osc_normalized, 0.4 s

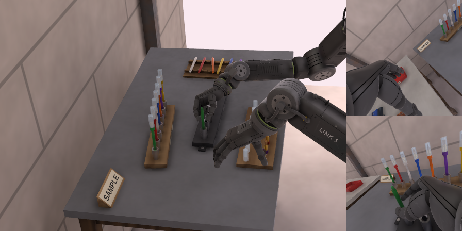R 551 -38 891, -6 87 -49, 100 7 1, 10, tips 13 24 105, 12 55 106, 6 38 60, -8 35 54, -19 34 48. L 363 437 1117, 0 0 -100, -100 0 0, 81, tips 13 10 103, 18 -89 104, 3 -90 105, -11 -90 102, -24 -88 86. Base. Camera 217 1435 1929, 23 -80 -56, -97 -22 -9

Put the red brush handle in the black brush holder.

[0.072, -0.470, 0.097, -0.285, -0.006, -0.019, 0.77, 0.000, 0.000, 0.000, 0.000, 0.000, 0.000, 0.001, -0.008, 0.008, 0.000, 0.001, 0.006, 0.005, -0.007, 0.014, 0.000, 0.000, 0.000, 0.000, 0.000, 0.000, -1.00, 0.000, 0.000, 0.000, 0.000, 0.000, 0.000, 0.000, 0.000, 0.000, 0.000, 0.000, 0.000, 0.000, 0.000, 0.000, 0.000, 0.000, 0.000]
